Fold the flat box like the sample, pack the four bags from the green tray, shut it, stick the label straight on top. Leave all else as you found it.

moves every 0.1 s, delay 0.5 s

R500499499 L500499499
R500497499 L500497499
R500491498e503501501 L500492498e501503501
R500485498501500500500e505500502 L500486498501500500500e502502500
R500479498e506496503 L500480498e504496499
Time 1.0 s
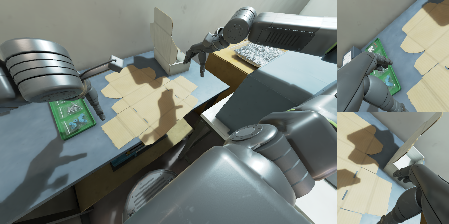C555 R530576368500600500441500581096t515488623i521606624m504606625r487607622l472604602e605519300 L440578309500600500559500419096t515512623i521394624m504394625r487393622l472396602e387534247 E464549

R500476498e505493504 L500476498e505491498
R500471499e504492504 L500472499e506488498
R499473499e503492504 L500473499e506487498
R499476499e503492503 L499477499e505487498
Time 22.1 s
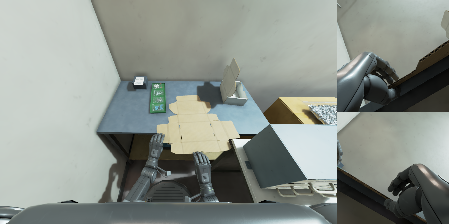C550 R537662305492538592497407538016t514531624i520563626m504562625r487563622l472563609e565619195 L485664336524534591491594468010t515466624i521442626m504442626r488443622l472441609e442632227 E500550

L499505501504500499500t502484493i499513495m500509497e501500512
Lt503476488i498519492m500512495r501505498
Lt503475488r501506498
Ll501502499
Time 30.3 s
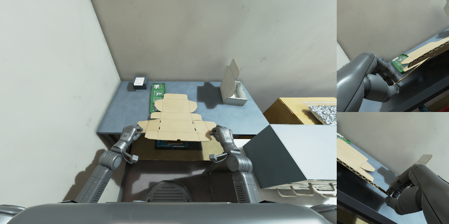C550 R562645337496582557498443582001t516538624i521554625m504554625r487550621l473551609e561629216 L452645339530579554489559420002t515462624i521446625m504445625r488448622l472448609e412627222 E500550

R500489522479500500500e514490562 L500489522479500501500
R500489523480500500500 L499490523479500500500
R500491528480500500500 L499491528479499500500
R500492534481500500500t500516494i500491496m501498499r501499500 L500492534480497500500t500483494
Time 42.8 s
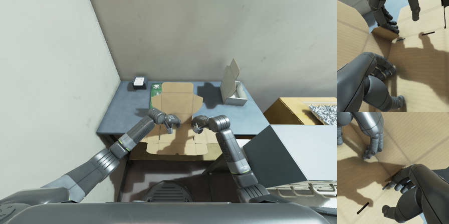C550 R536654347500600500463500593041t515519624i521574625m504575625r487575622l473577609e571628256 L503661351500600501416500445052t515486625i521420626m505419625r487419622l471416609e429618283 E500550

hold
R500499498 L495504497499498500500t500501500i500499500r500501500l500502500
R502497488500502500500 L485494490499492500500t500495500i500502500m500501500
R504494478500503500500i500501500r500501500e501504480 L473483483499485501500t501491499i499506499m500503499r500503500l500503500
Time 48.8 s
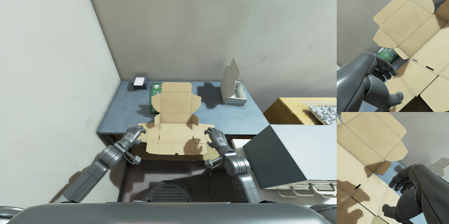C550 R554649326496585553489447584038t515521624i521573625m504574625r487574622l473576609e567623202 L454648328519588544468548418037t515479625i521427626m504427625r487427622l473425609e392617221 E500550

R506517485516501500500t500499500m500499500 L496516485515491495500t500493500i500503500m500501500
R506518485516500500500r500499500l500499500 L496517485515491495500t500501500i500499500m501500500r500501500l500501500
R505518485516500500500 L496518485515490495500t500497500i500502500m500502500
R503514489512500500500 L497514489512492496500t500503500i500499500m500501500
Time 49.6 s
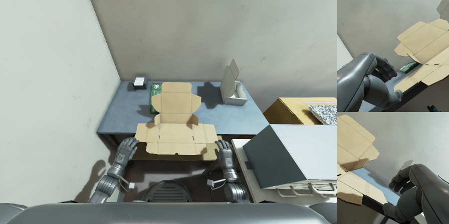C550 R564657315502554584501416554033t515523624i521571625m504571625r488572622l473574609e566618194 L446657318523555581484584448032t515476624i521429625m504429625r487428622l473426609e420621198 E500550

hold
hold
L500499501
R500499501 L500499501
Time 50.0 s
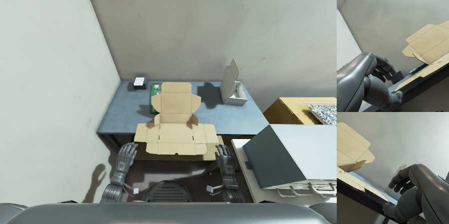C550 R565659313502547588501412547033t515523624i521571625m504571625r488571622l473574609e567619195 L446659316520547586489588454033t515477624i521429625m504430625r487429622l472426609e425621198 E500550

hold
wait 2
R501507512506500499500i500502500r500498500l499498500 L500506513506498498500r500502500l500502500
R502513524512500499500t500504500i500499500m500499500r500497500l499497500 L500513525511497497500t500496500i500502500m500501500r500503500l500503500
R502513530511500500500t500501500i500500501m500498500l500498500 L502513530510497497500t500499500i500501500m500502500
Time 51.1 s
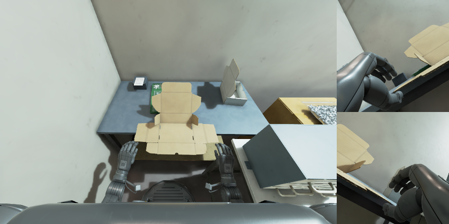C549 R566662320502537593501407537032t515524624i521571625m504570625r488569622l472572609e567624206 L446662322519538591492593463031t515476624i521430625m504430625r487431622l472428609e429627209 E500550

Rt500505499i500497499m500497499 Lt500498500i500502500m500501500
Rt500499501i500499500m500498500r500498500l500498500 Lt501492498i500505499m500503499r500505500l500505500
Rt500502501i500497501m500495500r500495500l500495500 Lt500497500i500503500m500505500
Rt500501501r500495500l500495500 Lt500498501i500503501r500505500l500505500
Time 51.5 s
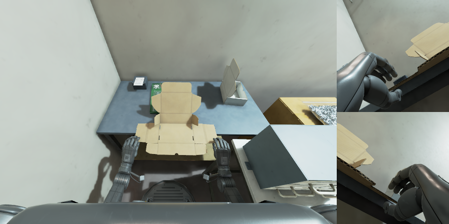C550 R566664329501534594500406534028t515526624i521569625m504568625r488568622l472569609e567627213 L447663332518534592493594467025t515472624i521432625m504432625r487432622l472431609e431630216 E500550

Rt500504500i500496500m500495500r500495500l500495500 Li500502501m500504501r500505500l500505500
Rt500504500i500494500m500495500r500495500l500495500 Lt499498500i500504500m500505500r500505500l500505500
Rt500504500i500494500m500495500r500495500l500495500 Lt500496500i500506500m500505500r500506500l500505500
Rt500504500i500494500m500495500r500495500l500495500 Lt500495500i500505500m500505500r500506500l500505500
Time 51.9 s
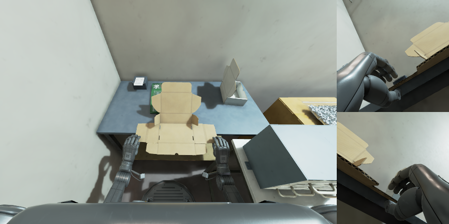C550 R566664330502534594501406534023t515529624i521567625m504566625r488566622l472568609e566628213 L447663332518534592493594467018t516468623i521436625m504434625r487435622l472433609e431630216 E500550

Rt500504500i500493500m500495500r500495500l500495500 Lt500496500i500505500m500505500r500506500l500505500
Rt500505500i500494500m500495500r500495500l500495500 Lt500495500i500506500m500505500r500505500l500505500
Rt500504500i500493500m500495500r500495500l500495500 Lt500495500i500506500m500505500
Rm500498500 Lt500498499i500502499m500501499r500504500l500504500
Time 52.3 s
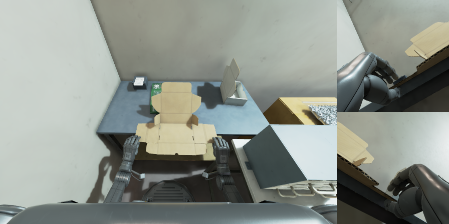C550 R566664330502534594501406534013t515532624i521562626m504559625r488560622l472562609e566628213 L447663332518534592493594467013t515468624i521439625m504440625r487441622l472440609e431630216 E500550

Rt500506498i500496498m500498499r500495500l500495500 Lt501491496i499503497m500502498
Rt501513495i499494497m500497498 Lt502484494i499506497m500503498r501503498
Rt502518493i499492496m500496497r500497498 Lt502482493i499507497m500503498r501503498
R500500501r501496498 Lt501484494m500504498r501504498
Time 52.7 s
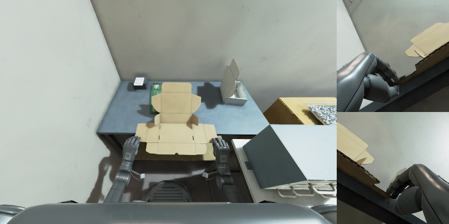C550 R566664330502534594501406534003t515536625i521554626m504554626r488554622l472555609e566628213 L447663332518534592493594467003t515463625i521446626m504446626r487448622l472446609e431630216 E500550

Rt502517494i500490497m501495498l500499500 Li500508497r501503499
Rr501497499
Rt501517494i499490496 Li500507497
L499500501
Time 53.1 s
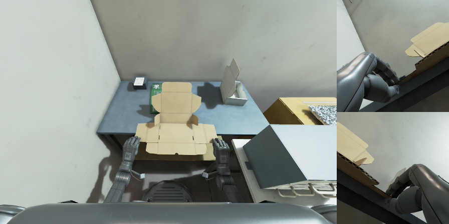C550 R566663330502534594501406534001t515537625i521553626m504553626r487550623l472550609e566628213 L447663332518534592493594467000t515462624i521447625m504447625r487449622l472449609e431630216 E500550

R499501501
hold
hold
hold
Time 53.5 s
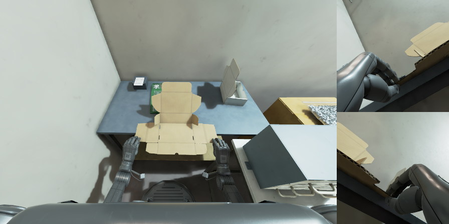C550 R566663330502534594500406534000t516538624i522552626m505552625r488550622l472549609e566628213 L447663332518534592493594467000t515461624i521447625m504447625r488449622l472449609e431630216 E500550

R498494501499500492500 L501494501500500507500
R497488501499500485500 L503488501500500515500
R496484501500500481500 L504484500500500519500
R495484501500499481500 L505484500500500519500
R493484501499499480500 L506484501500500519500
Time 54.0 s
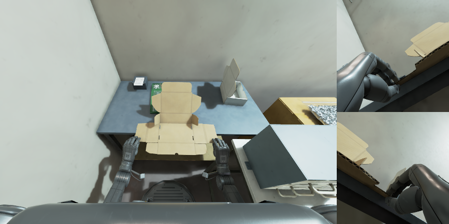C550 R566664330502534594500406534000t515538624i521552626m505552626r488550622l472549609e566628214 L447663332518534592493594467000t516461624i521447625m504447625r488449622l472449609e431630216 E500550

R492484501499500480500 L508484501500500520500
R490483502500500481500 L510483502500501520500
R488483504500500481500 L512483503500501519500
R487483504500500481500 L513483503500501519500
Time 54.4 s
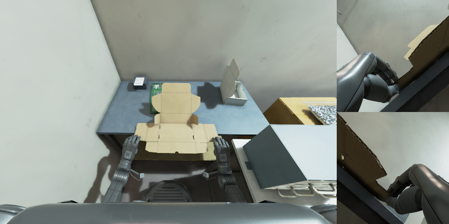C550 R565658330511533594478409534000t515538624i521553626m505552625r488549622l472549609e567626210 L447658332509537593471590467000t515461624i521447625m504448624r488450622l472449609e429628212 E500550

R486482505499499481500t503518493i500492497 L514483503500500519500
R484483506499499481500 L515483505500500519500i500505498m501502499r500503498
R483483507500500481500 L517484507500501519500
R480484510500500481500 L519484509500501519500
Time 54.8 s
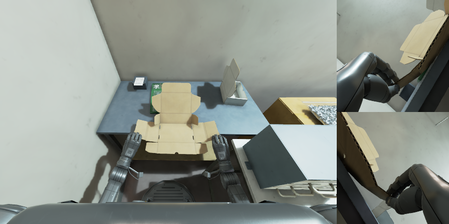C550 R563651330520529594453419535000t514538624i521552625m505552625r488549622l472549609e568625207 L450651333498538593447578467000t515462624i521448624m504448624r488450622l472449609e426627209 E500550

R477484512499499481500 L521484511500500519500
R475485513499499481500 L523485512500500519500
R476487513499500481500 L524487512500500519500
R474489514499500481500 L525489512500500519500
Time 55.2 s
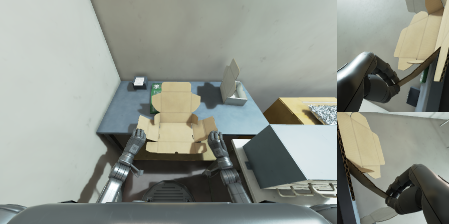C550 R558644332527523593433435536000t515537624i521551625m505552625r488550622l472549609e567624206 L455644335488535593427561467000t515462624i521448624m504447624r487450621l472449609e424626209 E500550

R471491515499500482500 L527491513500501518500
R468493516500500483500 L530493515500501517500t503483494r501502499
R466496517499500485500t504519493i499493497m500497498 L533497515500500515500e506506535
R464501516499500488500 L535502514500500512500i499504499e517507529
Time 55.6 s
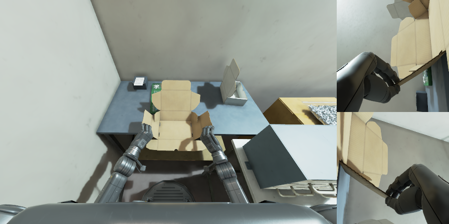C550 R549638337532516593417457536000t515537625i521551625m505551625r488549622l472549609e566626209 L463638339478530593414538468000t515462624i521448624m504447624r487449621l472449609e420628217 E500550

R468504515499500492500 L531505513499500508500e522506521
R493502510499500502500 L506502510499500498500e507502508
R520498507500499511500i499495498 L479498507499500489500r500504498e488497496
R534498503500499517500 L465499505499500483500t504482493i500502499
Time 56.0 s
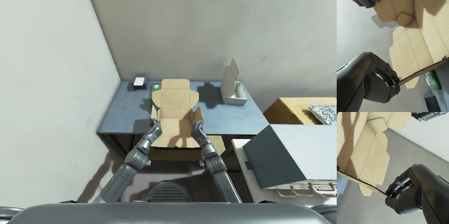C550 R536635343535507593409479536000t515537625i521551625m505551625r488550622l472549609e561629215 L475634344472523593407516468000t515462624i521448624m504447624r488448621l472449609e420630231 E500550

R535501502500500519500 L464502503499500481500
R533505501500501520500 L467506502499500480500i500504498r501503499
R530508500500501520500 L469509502499500480500t504483494
R528510500500500519500 L471511501499499480500
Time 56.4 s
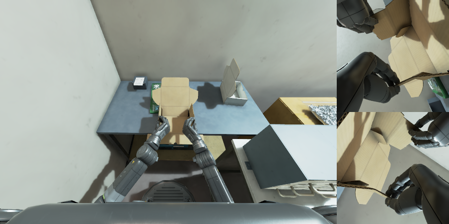C550 R532635347535507593409480536000t515536625i521550625m505552625r488550622l472549609e559630219 L478634348472523593406515468000t514462624i521449625m504447625r488448622l472449609e422631235 E500550

R524511501500500518500 L474512501500499482500
R516507501500501511500 L484508501500499488500
R506502501500501505500 L493503501
hold
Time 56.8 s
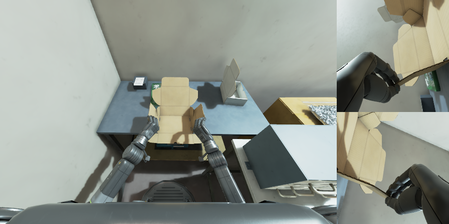C550 R546637347532516594418456535000t515537624i521552625m505552625r488550622l472549609e565629218 L465636349480530593413539468000t515461624i521447625m504447625r488448621l472449609e418630228 E500550

R499500501
hold
R500500501t502510497i500496499m500498500r500499499 Lt501492497i500503499m500502499r500501499
R501500501t500499500i500499500m500499500r500499500 L499500501500500499500t500499500i500501500m500501500r500501500
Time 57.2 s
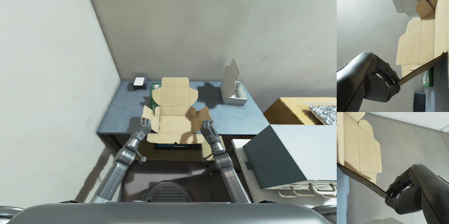C550 R552640347528521594426442535000t516538624i521552625m505552625r488549622l472549609e567629218 L459640349485534593422553468000t516461624i521446625m504447625r488449621l472449609e420630224 E500550

R501501501500500501500i500501500m500501500r500501500l500501500 L498501501500500498500t500501500i500499500m500499500r500499500l500499500
R501501501500500502500t500499500i500502500m500502500r500502500l500502500 Lt500501500i500498500m500498500r500498500l500498500
R501501500t500502500i500501500m500501500r500501500l500501500 L499501500500500498500t500499500i500499500m500499500r500499500l500499500
R501500499499500502500t500501500i500501500m500501500r500501500l500501500 L499501499t500500499i500499500m500499500r500499500l500499500
R501500490499500504500t500496500i500505500m500505500r500505500l499505500 L498501490500500497500t500504499i500495500m500495500r500494500l500495500
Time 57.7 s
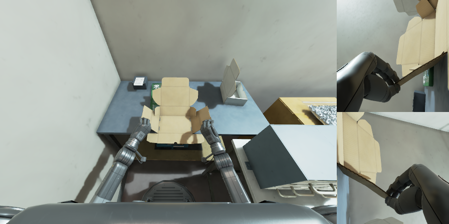C550 R552640347528521594426442535000t516537625i521552626m504552625r488550622l472549609e567629218 L458640349485534593422553468000t516462624i521446625m504447625r488448621l472449609e420630224 E500550

R500500475500500506500t500489499i500514501m500511500r500515500l500516500 L499501475499500494500t500512499i500489500m500488500r500487500l500483500
R498504466500501510500t500496499i500505500m500505500r500508500l500510500 L501503465499499490500t500505500i500495500m500495500r500492500l500490500
R495508465499501514500t500495500i500506500m500507500r500509500l500510500 L504508465500497486500t500507501i500493501m500493501r500491500l499489500
R492512470499502517500t500499500m500503500l500505500 L506513469500496484500i500495501l500495500
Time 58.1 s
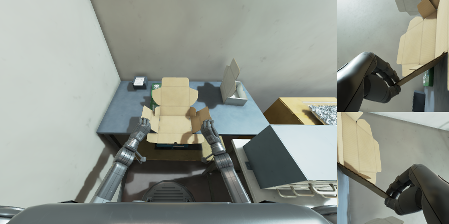C550 R553640347528521594428441535003t515535625i521554626m504553625r488551622l472550609e567629218 L458640349486534593423556468004t515463625i521445625m504445625r488447621l473447609e421630223 E500550

R491516474498502518500t500494500i500507499m500508500r500508500l500509500 L509517474499495482500t500505500i500494500m500494500r500494500l500494500
R490518477498502518500t500497500i500504500m500504500r500504500l500505500 L509518476499495482500t500503500l500496500
R490517477498501518500t500497500i500504500m500505500r500504500l500505500 L509518476499495482500e526491481
R490516478498501519500 L509517477499495481500l500499500e516492485
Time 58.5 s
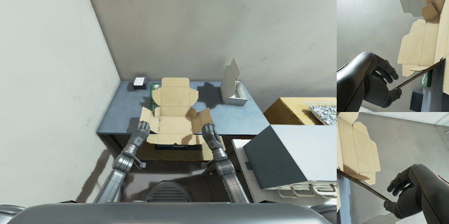C550 R552642336526525593435433536018t515529624i521562626m504561625r488562622l472562609e564626207 L458641338489536593430563467019t515471624i521437625m504437625r488437621l473435609e428627210 E500550

R491515481498501519500 L508516482499495481500r500499500e511494490
R493515486498501519500i500501500 L506515487499495482500e509496495
R495515492498501519500 L505515491498495482500e507498499
R495514494498500518500 L505514494498495482500e505499501
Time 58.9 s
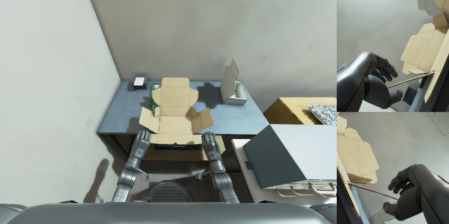C550 R548649325520533592455419539028t515524624i521568626m504568625r488568622l472570609e556623199 L462648326492539592450578462030t515476624i522431625m504431625r488431621l472428609e442624200 E500550

R495513494498500518500 L505514494499496481500e504501502
R496510495498500514500 L504511495499497485500e502501501
R498506498499500508500 L501505498499498493500e501500500
L500500501
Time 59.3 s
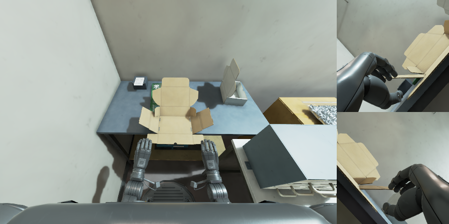C550 R545655318511540591480411542031t515524624i521569626m504570625r488570622l472572609e553622197 L465655319497542591476588459031t515476624i522431625m504431625r488430621l472428609e446622198 E500550

hold
hold
R500499501
hold
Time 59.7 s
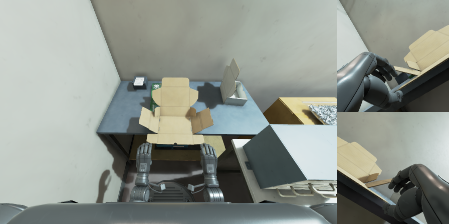C550 R543660315502544590500410544031t515524624i521570626m504570625r488570622l472572609e552622196 L467660316502544590499590456031t515476624i522431625m504431625r488430621l472428609e447623199 E500550

R499502505503500499500t500501500i500499500m500499500r500499500l500499500 L501503505503500500500t500497500r500501500l500501500
R498507512507501499500 L501508513508501499500t500493499i499503500m500501500e490512522
R498509519509501500500t500502500i500498500r500498500l500498500 L501510520509501499500t500499500i499500500m499500500r500502500l500502500e485516531
R499506522506501500500t500507499i500496499m500498500r500499500 L500507522505500500500t500496499i500503500m500502500l500501500e485513528
R499502522t500501500i500498500m500499500r500498500l500498500 L500503522502500500500t500501500i501500500m500499500r500502500l500502500e489509522
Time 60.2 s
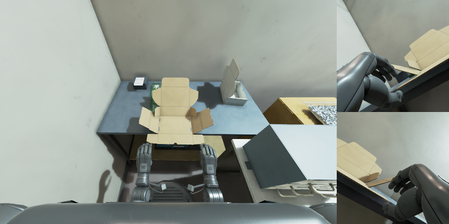C550 R543661315501544590501410544031t515524624i521570626m504570625r488570622l472572609e552622197 L467660316501544590499590456031t515476624i522431625m504431625r488430621l472428609e447623199 E500550

R500501521t500505499i500497499m500498499r500499500 L500501521t500496500i500502500m500501500e490507520
R500501517t500498500i500501500m500499500 L500500517t500502501i499500500m500501500e493505516
Ri500501500 Lt500499500i500502500e496502507
Lt500503500i500500501m500501500
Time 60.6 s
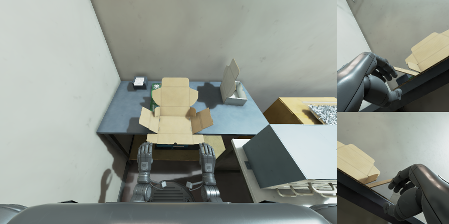C550 R542663320503535594501406535028t515525624i521568626m504569625r488569622l472571609e552626206 L467663322502535594500594465026t515472624i521432625m504431625r488431621l472429609e443628210 E500550

R500499500 Li500499500
Rt500503500i500496500m500495500r500495500l500495500 Lt500496500i500504500m500504500r500504500l500505500
Lt500496500i500506499
Rt500503500i500496500m500495500r500495500l500494500 Lt500496500i500505500m500505500r500504500l500505500
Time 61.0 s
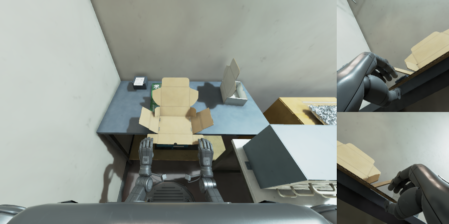C550 R542663328503534594501406534023t515528624i521566625m504567625r488567622l472570609e551629211 L467663329502534594500594466024t515471624i521433625m504432625r488433621l473431609e440630216 E500550

Rt500503500i500496500m500495500r500495500l500494500 Lt500497500i500505500m500505500r500504500l500505500
Ri500496500m500495500r500495500l500494500 Lt500497500i500504500m500505500r500504500l500505500
Rt500503500i500495500m500495500r500495500l500494500 Lt500497500i500505500m500505500r500504500l500506500
Rt500503500i500495500m500495500r500495500l500494500 Lt500497500i500505500m500505500r500504500l500506500
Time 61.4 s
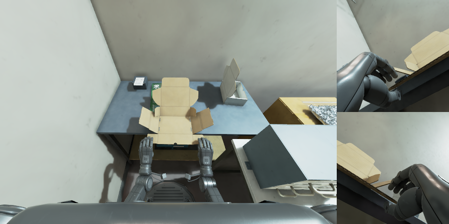C550 R542663328503534594501406534022t515528624i521565625m504565625r488565622l472567609e551628211 L467663329502534594499594466021t515471624i521435625m504435625r488435621l472433609e440630216 E500550

Rt500503500i500495500m500495500r500495500l500494500 Lt500496500i500505500m500505500r500504500l500506500
Rt500504500i500495500m500495500r500495500 Li500505500m500505500r500504500l500505500
Ri500495500m500496500r500496500 Lt500496500i500504500m500505500r500504500
Rt499504500i500496500 L500500501t500495498i500503498m500501499r500507500l500504500
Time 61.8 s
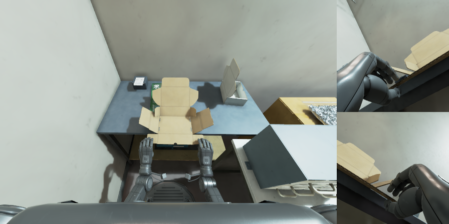C550 R542663328503534594501406534013t515531624i521560625m504559625r488559622l472560609e551628211 L467663329502534594500594466010t515467624i521442625m504441625r488440621l472440609e440630216 E500550

Rt500510497i500495498m500497498r500496500l500497500 Lt501483494i499509496m500503498r500506500
Rt502521492i499490495m500494496 Lt503473487i499514493m500505496
Rt504529486i499486492m500492495 Lt503471486i499516492m501507496r500504498
Rr501495497 Li498517492m501508496r501504498l500501500
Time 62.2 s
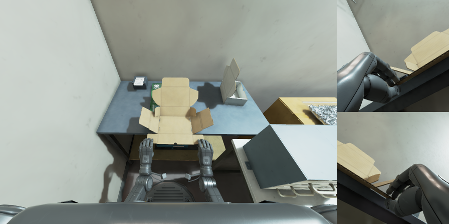C550 R542663328503534594501406534004t516535624i521554626m504553626r488553622l472553610e551628211 L467663329502534594500594466003t515464624i521447626m504446626r488444621l472447610e440630216 E500550

Rt503527487i498484493m501491496r501494497l500499500 Lm501507497
Lm500505498
Rr501496498
Rt503528487m500493496
